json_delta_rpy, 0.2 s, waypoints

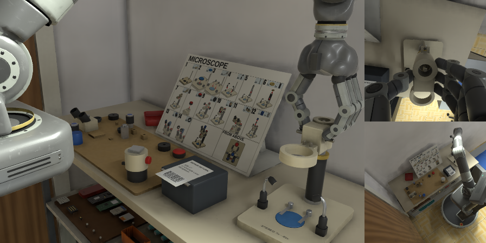R 570 -360 212, -3 -4 -100, -1 -100 4, 38, tips 0 -33 175, 30 27 177, 0 28 178, -30 27 178. Base. Camera -162 -633 473, 70 63 -34, 67 -74 1

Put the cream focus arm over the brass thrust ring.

{"arm": {"position": {"x": 0.8, "y": 0.6, "z": -4.1}, "rotation": {"roll": 0.1, "pitch": 0.1, "yaw": 0.0}, "grip": 0.15, "thumb": {"thumb_x": 0.0, "thumb_y": 30.8, "thumb_z": -11.9}, "index": {"index_x": 0.0, "index_y": -15.9, "index_z": -4.9}, "middle": {"middle_x": 0.0, "middle_y": -17.9, "middle_z": -5.3}, "ring": {"ring_x": 0.0, "ring_y": -17.9, "ring_z": -6.0}}}
